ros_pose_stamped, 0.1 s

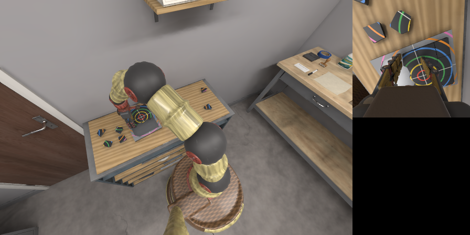R 581 250 54, 1 1 -100, 97 -23 0, 59. Base. Camera 40 165 870, 46 -23 -86, -44 -90 0
pose: {position: {x: 0.5810, y: 0.2496, z: 0.0544}, orientation: {x: -0.783, y: -0.622, z: -0.004, w: 0.000}}
gripper: {position: 0.0589}
base: {forward: 0.0000, left: 0.0000, turn_left: 0.000}

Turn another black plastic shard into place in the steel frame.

pose: {position: {x: 0.5810, y: 0.2496, z: 0.0545}, orientation: {x: -0.783, y: -0.622, z: -0.005, w: 0.000}}
gripper: {position: 0.0705}
base: {forward: 0.0000, left: -0.0001, turn_left: 0.000}
